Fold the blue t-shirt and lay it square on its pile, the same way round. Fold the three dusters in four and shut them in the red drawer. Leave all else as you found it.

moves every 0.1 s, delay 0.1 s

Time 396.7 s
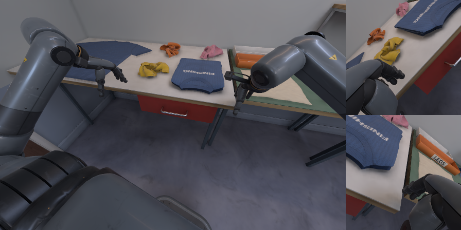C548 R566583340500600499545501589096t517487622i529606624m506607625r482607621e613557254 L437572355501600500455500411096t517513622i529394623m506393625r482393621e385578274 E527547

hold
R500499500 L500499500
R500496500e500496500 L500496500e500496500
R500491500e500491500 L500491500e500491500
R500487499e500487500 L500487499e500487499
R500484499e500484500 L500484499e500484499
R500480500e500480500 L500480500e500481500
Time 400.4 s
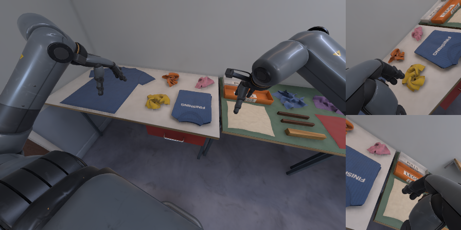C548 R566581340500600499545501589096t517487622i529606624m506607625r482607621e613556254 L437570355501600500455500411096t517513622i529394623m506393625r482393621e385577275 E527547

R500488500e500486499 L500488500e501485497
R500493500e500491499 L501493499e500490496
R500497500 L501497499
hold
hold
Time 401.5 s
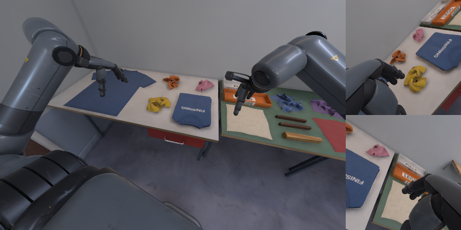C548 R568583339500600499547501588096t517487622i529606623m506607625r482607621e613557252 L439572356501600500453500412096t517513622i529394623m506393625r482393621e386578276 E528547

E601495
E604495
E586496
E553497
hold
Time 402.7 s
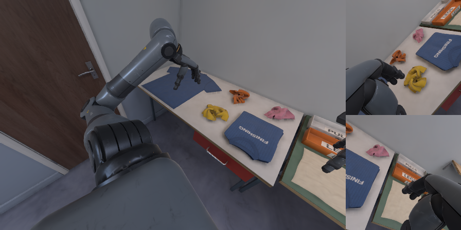C546 R616583286500600499586501550096t517487622i529606623m506607625r482607621e608558188 L516572368501600500413500450096t517513622i529394623m506393625r482393621e429579329 E560546

B509500516
B515500528
L501501503 B521501539
R501501503 L500501503 B527501547
B532502555
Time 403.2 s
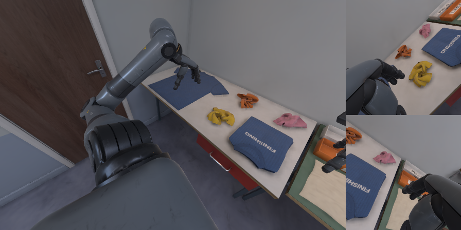C546 R616583286500600499586500550096t517487622i529606623m506607625r482607621e606558185 L516572368501600500413501450096t517513622i529394623m506393625r482393621e429579330 E560546

B537502561
R500500501 L500500500 B540502568
B543503573
L499501501 B545503578
B546504580
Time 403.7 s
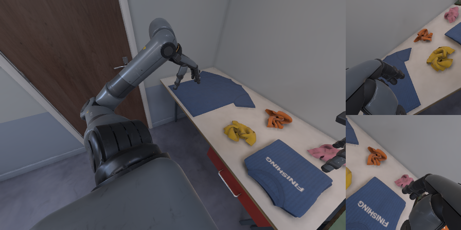C546 R616583286500600499586501550096t517487622i529606623m506607625r482607621e604558184 L515572368500600500413500450096t517513622i529394623m506393625r482393621e429579330 E560546

B546504580
B546504579
R498499500 B545503575
B543503572
B541503569
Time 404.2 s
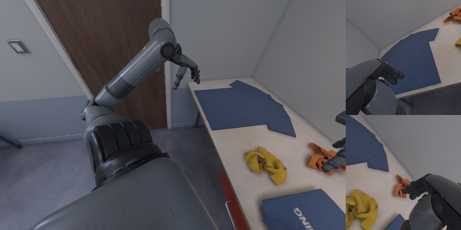C546 R615583286500600499586501550096t517487622i529606623m506607625r482607621e605558184 L515573368501600500413500450096t517513622i529394623m506393625r482393621e429579329 E560546

B537503563
B533502555
R499499499 L499499499 B528502545
B522501537
L500499498 B516501527
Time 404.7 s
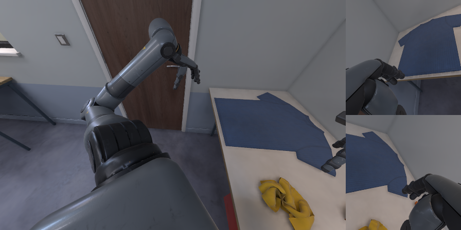C546 R615583286500600499586501550096t517487622i529606623m506607625r482607621e606558185 L515573368501600500413500450096t517513622i529394623m506393625r482393621e429579328 E560546

L500499498 B510501518
R499499498 B505501509
R499499497 L500499499 B506501509
B513501517
R501501501 L500500500 B523502531
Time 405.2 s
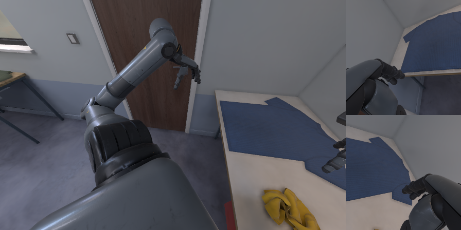C546 R616583286500600499586500550096t517487622i529606623m506607625r482607621e609558189 L516572368501600500413501450096t517513622i529394623m506393625r482393621e430579330 E560546

B533502542
L502503505 B542503550
R502501504 B550503557
B555504565
B558504570
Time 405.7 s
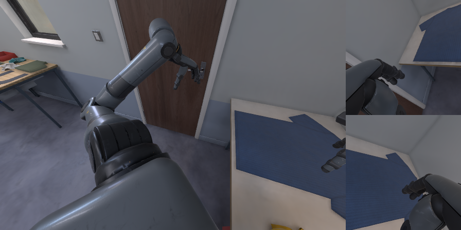C546 R616583286500600499586501550096t517487622i529606623m506607625r482607621e604558184 L516572368501600500413500450096t517513622i529394623m506393625r482393621e428579329 E560546

R499500501 L499500501 B560504574
B560504574
B558504573
B554504568
B549503560
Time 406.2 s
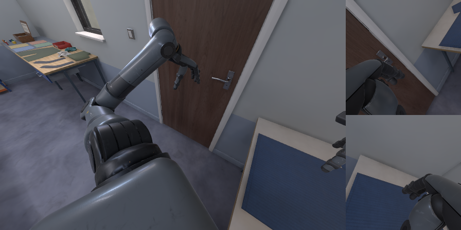C546 R615583286500600499586501550096t517487622i529606623m506607625r482607621e604558183 L515572368500600500413500450096t517513622i529394623m506393625r482393621e428579329 E560546

B542503550
B533502539
L499499498 B523501527
R498498497 B513501512
R499498495 L499498497
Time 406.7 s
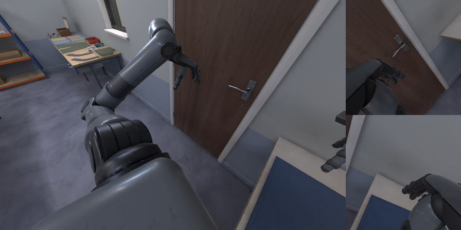C546 R615584286500600499586501550096t517487622i529606623m506607625r482607621e607557186 L515573368500600499413500450096t517513622i529394623m506393625r482393621e428579328 E560546

hold
hold
R499500500
hold
L501501501
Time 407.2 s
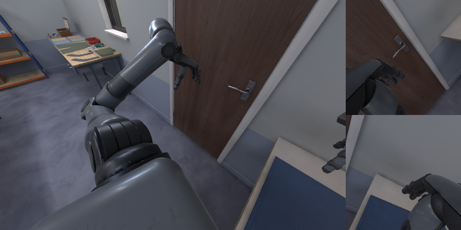C546 R616583286500600499586501550096t517487622i529606623m506607625r482607621e608558188 L516572368501600500413500450096t517513622i529394623m506393625r482393621e429579329 E560546

hold
hold
hold
hold
B500500500 E497501
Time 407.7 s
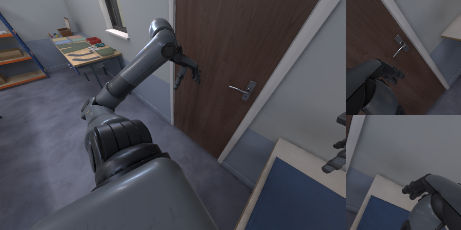C546 R616583286500600499586501550096t517487622i529606623m506607625r482607621e608558188 L516572368501600500413500450096t517513622i529394623m506393625r482393621e429579329 E560546

E481502
E455503
E424505
E395506
E370508
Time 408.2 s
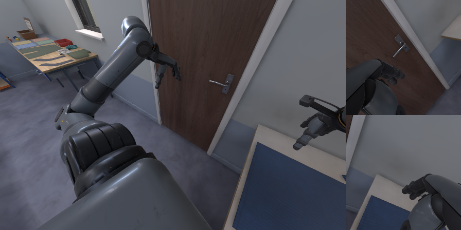C547 R601583309500600499574501567096t517487622i529606623m506607625r482607621e614557211 L487572369501600500425500433096t517513622i529394623m506393625r482393621e409579312 E548547

E351509
E340510
E338510
E344510
E358509
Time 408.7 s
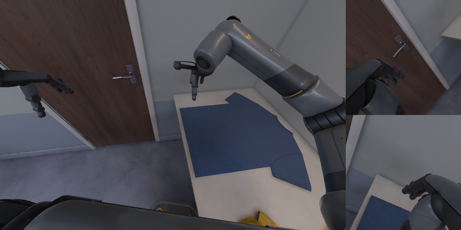C550 R512582358501600499502501600096t517487622i529606623m506607625r482607621e591556300 L389571316500600500497500400096t517513622i529394623m506393625r482393621e377578221 E502549

E379508
E408506
E441504
hold
hold
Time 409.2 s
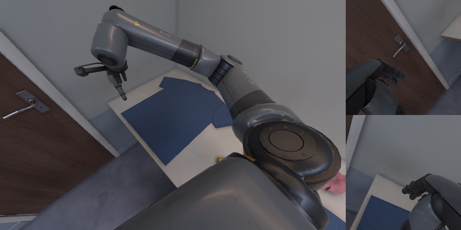C552 R442581346501600500450501586096t517487622i529606623m506607625r482607621e541556338 L360570246500600501550500413096t517513622i529394623m506393625r482393621e399577159 E470551

hold
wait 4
R500500499
R499503497498500501500
R496507494496499502500
R493511489493498503500
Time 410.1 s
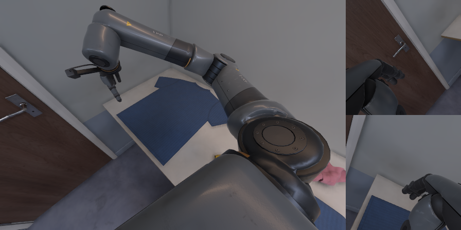C552 R439582344500600499447501585096t517487622i529606623m506607625r482607621e538556339 L360570242500600501552500415096t517513622i529394623m506393625r482393621e401577156 E469552

R491514484489498505500
R489517479486498507500e502514498
R487519474483498508500e502518497
R486519469479498510500e503521496
R484517465475499512500e503525494
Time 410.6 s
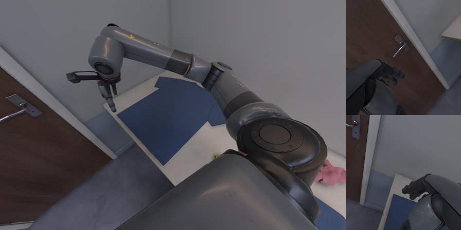C552 R434590333491597477444514581096t517487622i529606623m506607625r482607621e538563338 L360570242500600501552500415096t517513622i529394623m506393625r482393621e401577156 E469552

R483513461471501513500e504529492
R482506459467504515500e504531490
R482496460462507516500e506533488
R483484465457510516500e506533486
R484472474453513515500e507530485
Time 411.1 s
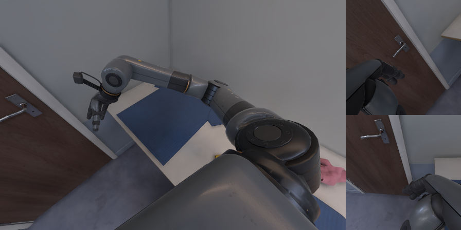C552 R423593310467564430440543568096t517487622i529606623m506607625r482607621e540578334 L360570242500600501552500415096t517513622i529394623m506393625r482393621e401577156 E469552

R486462485450515513500e507526486
R490453499448516511500e506523487
R494447512445516509500e506520487
R498444525442515508500e506517488
R503445537439514506500e505514489
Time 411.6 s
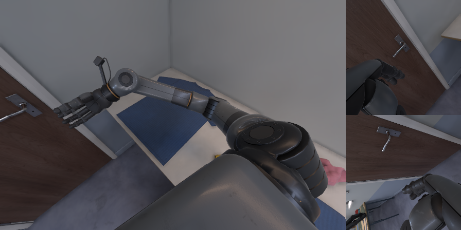C552 R416568305439479424441576526096t517487622i529606623m506607625r482607621e543591327 L360570242500600501552500415096t517513622i529394623m506393625r482393621e401577156 E469552

R507450547436511504500e505513490
R511457556434508504500e504511491
R514468563432505504500e504511491
R516480567430502504500e504511491
R517493568428500504500e504511491
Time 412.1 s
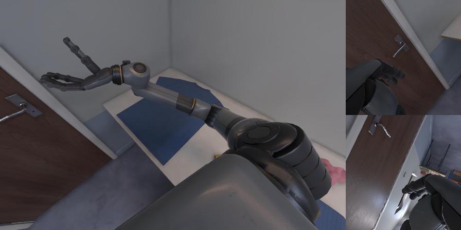C552 R419542334433426503435557449096t517487622i529606623m506607625r482607621e545598322 L360570242500600501552500415096t517513622i529394623m506393625r482393621e401577156 E469552

R518507565427497505500e504510491
R518520561426495507500
R516531554426494508500
R514541544425492508500
R512547533425491509500
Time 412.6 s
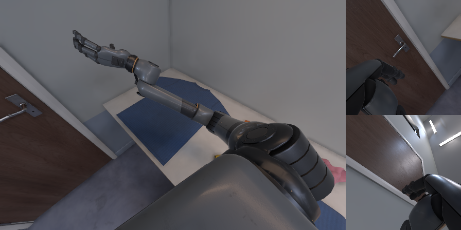C552 R428553373433491573441447439096t517487622i529606623m506607625r482607621e548603317 L360570242500600501552500415096t517513622i529394623m506393625r482393621e401577156 E469552

R512550524427492510500
R513552515428493511500e505512487
R519552509429494510500e507513484
R532552507433497508500e514512482
R557552511440502504500e525512477
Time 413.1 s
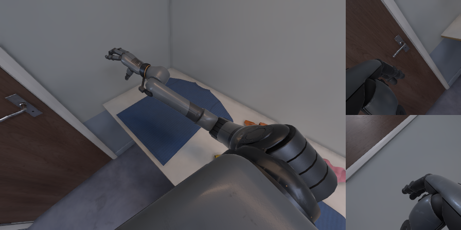C552 R435580381421552532456415529096t517487622i529606623m506607625r482607621e552607312 L360570242500600501552500415096t517513622i529394623m506393625r482393621e401577156 E469552

R583550518456507498500e535511472
R600541520474510492500e539507471
R607532518488511486500e539503471
R608525512496510483500e538499471
R606519505499508481500e536495472
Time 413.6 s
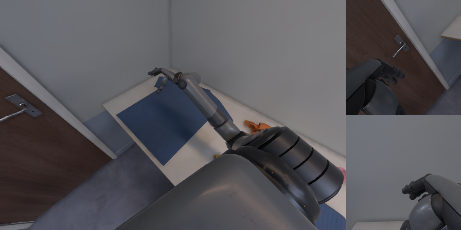C552 R478605389426567500463459583096t517487622i529606623m506607625r482607621e569612297 L360570242500600501552500415096t517513622i529394623m506393625r482393621e401577156 E469552

R602513498500507480500e534492473
R596507491500505481500e532490474
R591503486499504481500e530489475
R583499482499503481500e527487476
R575494479499502482500e524486478
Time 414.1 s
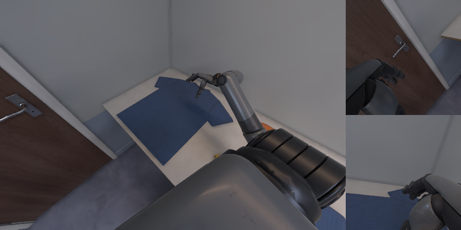C552 R533613387452587506462473589096t517487622i529606623m506607625r482607621e587608282 L360570242500600501552500415096t517513622i529394623m506393625r482393621e401577156 E469552

R567491477499501483500e522485479
R559489476498501484500e520486481
R552488477498500485500e518486484
R546487479498500486500e515486486
R539487480499499488500
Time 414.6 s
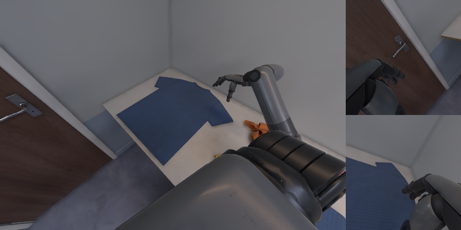C552 R569608374479598504459488591096t517487622i529606623m506607625r482607621e598601270 L360570242500600501552500415096t517513622i529394623m506393625r482393621e401577156 E469552

R532487482499499489500
R526489484498499491500
R520490487498500493500
R515492490499500495500
R510495494499499496500
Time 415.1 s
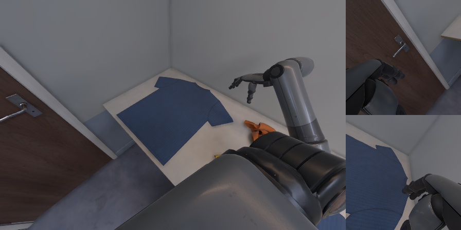C552 R586603364496600501458497591096t517487622i529606623m506607625r482607621e604595264 L360570242500600501552500415096t517513622i529394623m506393625r482393621e401577156 E469552

R506497497
R502499499
hold
hold
R500502500 L500502500
R500507500e501506500 L500507500e500507500
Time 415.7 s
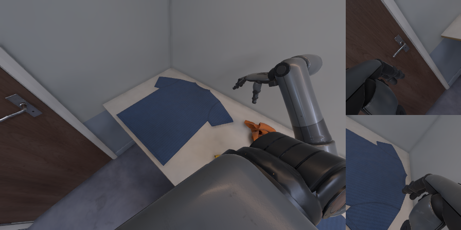C552 R589601362499600500457500590096t517487622i529606623m506607625r482607621e605594263 L360570242500600501552500415096t517513622i529394623m506393625r482393621e401577156 E469552

R500514500e501514500 L500514500e499515500
R500521500e500521500 L500521500e500521500
R500525500e499523499 L500525500e502524499
R500527500e499523498 L500527500e502524499
R500523500e500522499 L500523500e501522500
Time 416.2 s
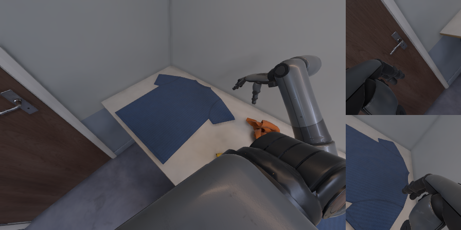C552 R589602362499600500457500590096t517487622i529606623m506607625r482607621e605594262 L360571242500600501552500415096t517513622i529394623m506393625r482393621e402577156 E469552

R500521500e500521500 L500521500e500521500
R500520500e500521501 L500520500e500521500
R500520500e500521500 L500520500e500521500
R500520500e500521500 L500520500e500520500
R500520500e500521500 L500520500e499520500
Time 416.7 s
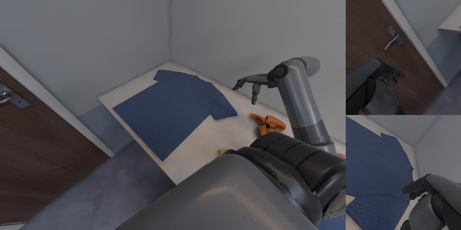C552 R589603362499600500457500590096t517487622i529606623m506607625r482607621e604596262 L360572242500600501552500415096t517513622i529394623m506393625r482393621e402579156 E469552

R500518500e501520501 L500518500e498520501
R500512500e501517503 L500512500e497516502
R500505500
R500501500
hold
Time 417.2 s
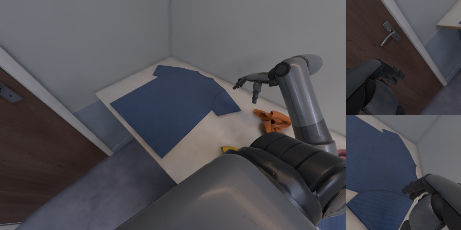C552 R589601362499600500457500590096t517487622i529606623m506607625r482607621e605594263 L360570242500600501552500415096t517513622i529394623m506393625r482393621e401577156 E469552

hold
L500501500
L500502503
R500503500500501499500 L505506517
R500505501500502499500 L510510533
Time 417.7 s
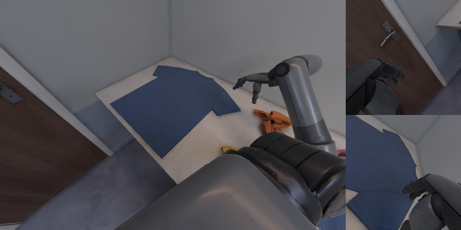C552 R589601362500600500457500590096t517487622i529606623m506607625r482607621e605594263 L360571244500600501552500415096t517513622i529394623m506393625r482393621e401577156 E469552

R499507502500502500500 L512513541
R499507502 L513514542
R500506501500501500500 L516514540
R500506500500502500500 L517513538
R500506500500502500500 L519513536
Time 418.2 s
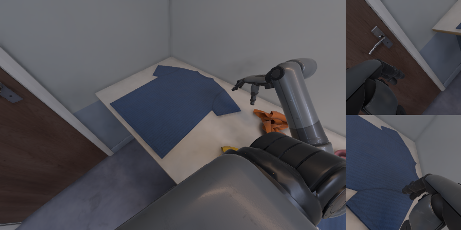C552 R589605363500600500460500592096t517487622i529606623m506607625r482607621e604595262 L368579267500600500552500415096t517513622i529394623m506393625r482393621e392566163 E469552

R500506501500502500500 L520513535
R500506502 L522513533
R500506501500501500500 L524513530
R499505501500502500500 L527513527e492457518
R499505500t500502501i500498501m500497500r500497500 L529513524500500500500t500498501i500502501m500503500r500503500e494452521
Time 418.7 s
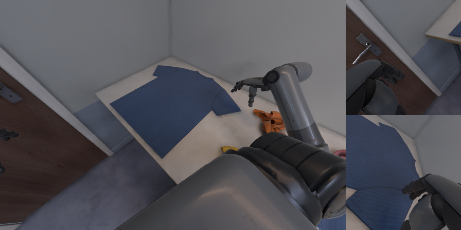C552 R589608363500600500463500593096t517487622i529606623m506607625r482607621e603596261 L379585282500600499552499415096t517513622i529394623m506393625r482393621e386553170 E469552

R500505500500501500500t500508502i499492501m500492500r501492500 L527511519t500492502i499508501m500508500r501508500e492480521
R500505501t500511501i499489501m500488500r501488500 L525509516501499500500t500489501i499511501m500512500r501512500e488517523
R499504501500501500500t500511501i499488500m500488500r501488500e499501500 L525510516t500489501i499512500m500512500r501512500e486545526
R499503500t500512500i499489500m500488500r501488500e500500499 L525510515501500500500t500489500i499511500m500512500r501512500e490569532
R500504500t500512500i499488500m500488500r501488500 L526510513t500489500i499512500m500512500r501512500e498577536
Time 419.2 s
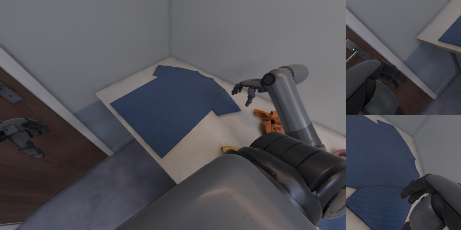C552 R589610364500600500465500593076t517500624i528592625m506593625r483593621e603597261 L393591292500600499553499415076t517500624i528408625m506407625r483407621e380550182 E469552

R500504500500501500500t500511500i499490500m500489500r501490500 L530510514500499500500t500489500i499510500m500511500r501511500e506570541
R501505501t500504500i500495500m500495500r500495500 L535511516t500496500i500505500m500505500r500505500e508551542
R500505501t500503500i500497500m500497500r500497500 L539512517t500497500i500503500m500503500r500503500e507530541
R500505501500501500500 L541512517500499500500t500497500
R500504500t500512499i499493499m500496499 L541512516t500493500i500505500m500503500
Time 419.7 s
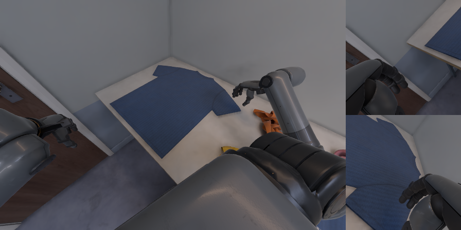C552 R589613364500600500466500594053t517511624i527580625m506581625r484581621e602597260 L412597300500600499553500415053t517489624i527420625m506419625r484419621e382581203 E469552

R500505500500501500500t500501500i500499500m500499500 L541513515t500499500i500501500m500501500
R499505501t500499500i500502500 L541513514t500495500i500503500m500502500e508506536
R499505501500501500500 L541513513t500501500i500498500m500499500e510505535
R500505501 L540513512500499499500m500499500e514508534
R500505500500501500500 L539513511m500499500
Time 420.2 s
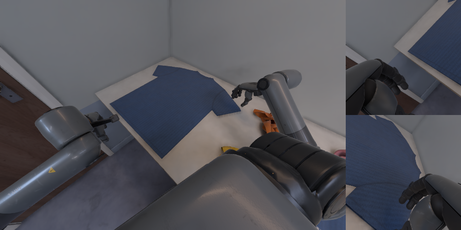C552 R588615365500600500467500595050t517514624i527580625m506580625r484580621e602598259 L434604308499600499554500416047t517485624i526422625m506420625r484420621e386586224 E469552

R500505500 L538513509
R499505500500501500500 L537513508
R499505501 L537513506501499500500
R499505501500501500500 L536514503
R500505501500502500500 L537514499500499499500
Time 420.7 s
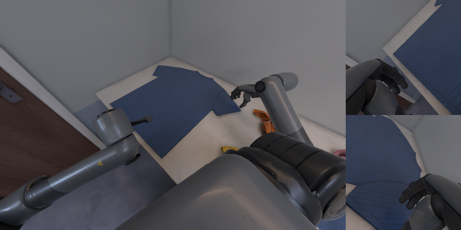C552 R588618365500600500469500595050t517514624i527580625m506580625r484580621e601599259 L457612312499600500556500417049t517486624i527420625m506420625r484420621e399593242 E469552

R500506501500502500500 L538514496500499499500
R499506501500502500500 L539514493500499500500e524508518
R499506501 L540514490500499500500e520500521
R499505501500502500500 L540514488e514486527
R499505501 L539514486500499500500e512476532
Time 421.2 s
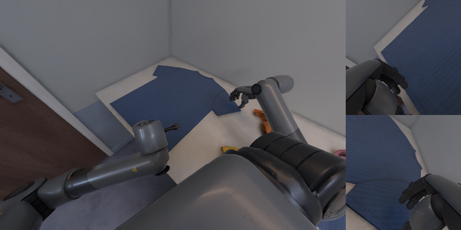C552 R588621366500600500472500596050t517514624i527580625m506580625r484580621e600600258 L476619309500600500557500418049t517486624i527420625m506420625r484420621e409595251 E469552

R499504501500501500500 L528510489e511480525
L513505495e505491510
hold
hold
R499503501 L499502500
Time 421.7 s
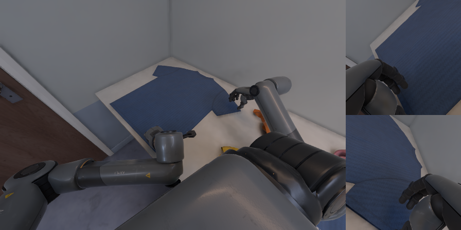C552 R588623366500600500474500596050t517514624i527580625m506580625r484580621e599601258 L486623305499600500558500418049t517486624i527420625m506420625r484420621e414588261 E469552

R500515509 L501514501
R499526516 L502526502
R499523513 L502524502
R499515505 L500515501
R500508499 L500508500
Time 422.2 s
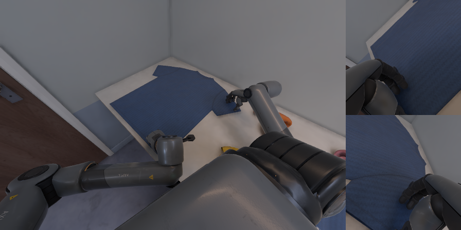C552 R587632370500600499473501596050t517514624i527580625m506580625r484580621e597603261 L486632306499600500558500418049t517486624i527420625m506420625r484420621e414590259 E469552

R500504498 L500505499
R500502500
R500501501
hold
hold
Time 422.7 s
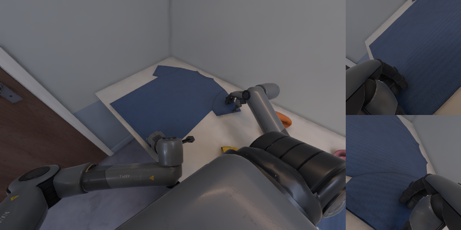C552 R587633371500600500473500596050t517514624i527580625m506580625r484580621e597603261 L486633306500600500558500418049t517486624i527420625m506420625r484420621e414591259 E469552

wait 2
R500501500 L500501500
R500502500 L500502500
R500503499 L500503500
R500503499 L500503500e499498501
R500502500 Le499498502
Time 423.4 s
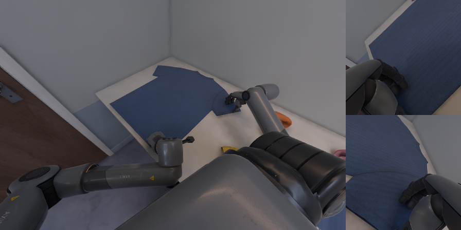C552 R587635370500600500473500596050t517514624i527580625m506580625r484580621e597603260 L486635306500600500558500418049t517486624i527420625m506420625r484420621e414591259 E469552

hold
hold
hold
L500501500
R500501500
R500502500t499500500 L500502500
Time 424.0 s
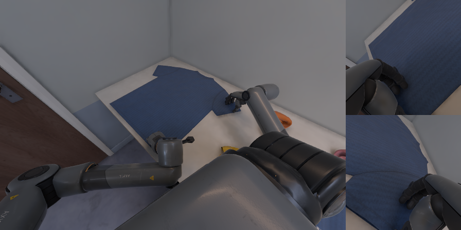C552 R587634371500600500473500596050t517514624i527580625m506580625r484580621e597603261 L486635306500600500558500418049t517486624i527420625m506420625r484420621e414590259 E469552

L500502500
Ri500499500
Rt500499500
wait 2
Rt500505500i500495500m500495500r500495500 Lt500496500i500505500m500505500r500505500
Rt501514498i499492499m500496499r501494500 Lt501486498i499508499m500504499r501506500
Rt502529494i499485498m500492499r501494500 Lt502471493i499516497m500508498r501506500
